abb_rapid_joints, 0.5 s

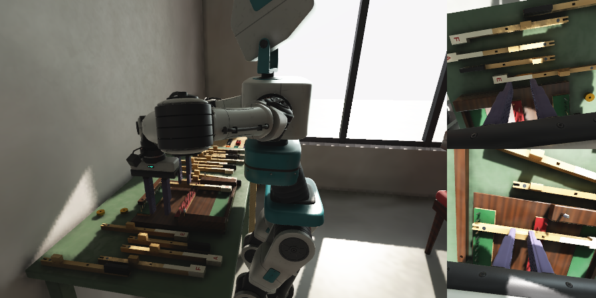R joints 76 10 -85 98 -104 94 -5, 387 20 62, 0 0 -100, -100 -2 0, 25. L joints 115 66 -123 125 -87 77 -33, 365 291 102, 0 0 -100, 100 2 0, 36. Torso joints 355. Base. Camera 48 871 525, 19 -92 -34, -98 -20 -1
T_ROB_R: MoveAbsJ [75.8,10.5,-85.4,98.2,-103.6,93.9,-4.7], vmax, fine, tool0;
T_ROB_R: g_MoveTo 24.9;
T_ROB_L: MoveAbsJ [115.0,66.2,-122.6,124.5,-87.1,77.0,-33.4], vmax, fine, tool0;
T_ROB_L: g_MoveTo 36.4;
Set_torso [354.7];
Set_base [0.0,0.0,0.0];

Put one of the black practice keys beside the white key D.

T_ROB_R: MoveAbsJ [76.1,11.3,-85.0,99.0,-103.1,94.3,-4.7], vmax, fine, tool0;
T_ROB_R: g_MoveTo 35.9;
T_ROB_L: MoveAbsJ [114.6,64.9,-122.2,124.8,-87.0,76.7,-31.9], vmax, fine, tool0;
Set_base [-0.1,0.0,0.0];
